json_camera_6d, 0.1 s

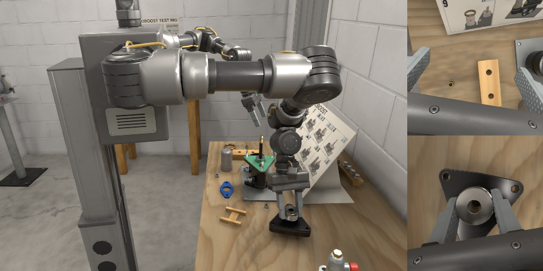R 254 228 835, 9 100 3, -99 9 -11, 41. L 251 -73 1261, 42 88 22, -39 39 -83, 110. Base. Camera 630, -3 -91 -41
{"right": {"position": [0.254, 0.228, 0.835], "rotation": [0.108, 0.018, -0.994, -0.990, 0.088, -0.106], "gripper": 0.041}, "left": {"position": [0.251, -0.073, 1.261], "rotation": [0.820, -0.261, -0.510, -0.393, 0.391, -0.832], "gripper": 0.110}, "base": [0.000, 0.000, 0.000]}

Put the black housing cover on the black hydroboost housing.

{"right": {"position": [0.252, 0.200, 0.830], "rotation": [0.258, 0.001, -0.966, -0.955, 0.152, -0.255], "gripper": 0.031}, "left": {"position": [0.249, -0.074, 1.262], "rotation": [0.819, -0.263, -0.510, -0.393, 0.391, -0.832], "gripper": 0.110}, "base": [0.000, 0.000, 0.000]}
